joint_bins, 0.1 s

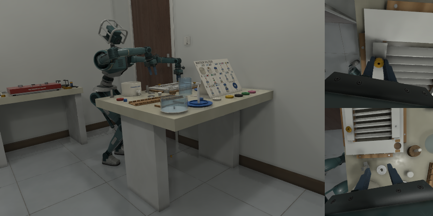R joints 102 44 -93 103 -78 76 170, 476 -124 913, 10 28 -96, 93 -37 0, 48. L joints 83 41 -88 64 86 -86 -109, 579 325 790, 0 0 -100, 75 -67 0, 24. Torso joints 273. Base. Camera 1205 -1986 1055, -33 92 -22, 94 32 -6

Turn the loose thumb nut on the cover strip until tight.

128 128 128 129 127 128 128 110 127 129 130 129 127 129 88 0 129 128 128 128
